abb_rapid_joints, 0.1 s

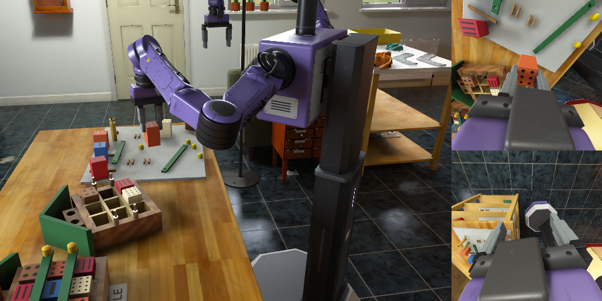R joints 144 36 41 88 100 101 -142, 529 -244 278, 0 0 -100, -62 -79 0, 94. L joints 130 106 67 130 -36 -138 43, 336 418 168, 1 -1 -100, -59 -81 0, 37. Torso joints 739. Base. Camera -406 1239 596, 47 -78 -42, -86 -52 0
T_ROB_R: MoveAbsJ [144.2,35.9,41.4,88.2,100.4,101.3,-141.9], vmax, fine, tool0;
T_ROB_R: g_MoveTo 94.0;
T_ROB_L: MoveAbsJ [129.8,106.1,66.7,129.7,-35.7,-137.8,42.7], vmax, fine, tool0;
T_ROB_L: g_MoveTo 36.8;
Set_torso [739.2];
Set_base [0.0,0.0,0.0];

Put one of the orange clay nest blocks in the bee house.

T_ROB_R: MoveAbsJ [144.3,36.0,41.4,88.3,100.3,101.3,-141.8], vmax, fine, tool0;
T_ROB_L: MoveAbsJ [125.8,116.7,74.7,127.9,-31.2,-148.6,40.8], vmax, fine, tool0;
T_ROB_L: g_MoveTo 31.5;
